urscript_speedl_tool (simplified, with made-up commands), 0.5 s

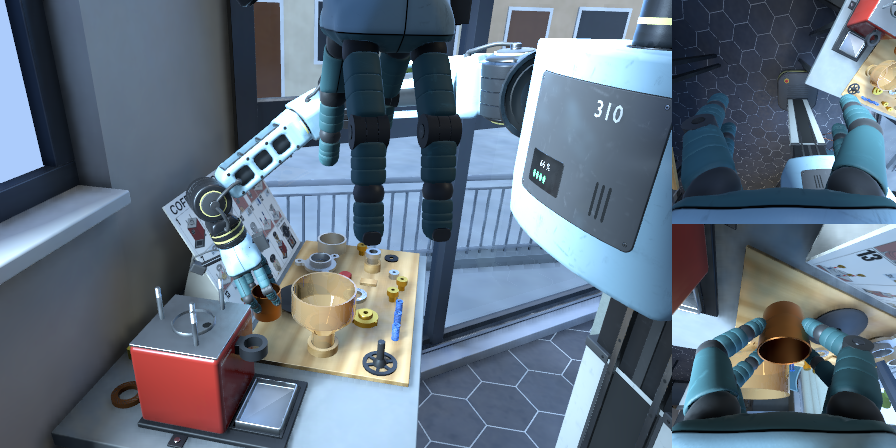R -121 506 771, 39 92 9, -22 0 97, 34, tips 19 -25 129, 19 26 130, -19 28 131, -19 -27 130. L 27 99 292, 0 100 0, -17 0 99, 112, tips 19 66 131, 19 -66 131, -19 -66 131, -19 66 131. Base. Camera 605, 1 42 91, 100 -3 0

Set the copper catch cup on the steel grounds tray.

right: speedl(in_tool([-0.063, -0.044, -0.210, -0.53, 0.01, -1.23]), a=5)
right: rq_move(211)
right: set_thumb([0.000, 0.000, 0.000])
right: set_index([0.000, 0.000, 0.000])
right: set_middle([0.000, 0.000, 0.000])
right: set_ring([0.000, 0.000, 0.000])
left: speedl(in_tool([0.000, 0.000, 0.000, 0.00, 0.00, 0.00]), a=5)
left: rq_move(0)
left: set_thumb([0.000, 0.000, 0.000])
left: set_index([0.000, 0.000, 0.000])
left: set_middle([0.000, 0.000, 0.000])
left: set_ring([0.000, 0.000, 0.000])
set_base([0.000, 0.000, 0.000])
